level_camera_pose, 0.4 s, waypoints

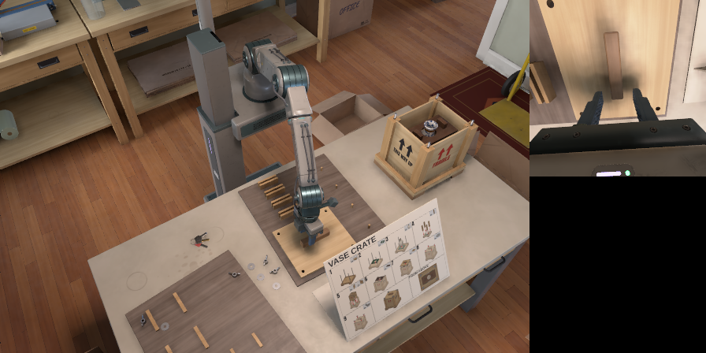R 79 1279 797, -1 100 0, 47 0 -88, 46. Base. Camera 1361, -4 77 64, 100 5 0
R520820449499600500547500412046 B500500500

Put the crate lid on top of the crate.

R520830449499600500547500412046 B500500499
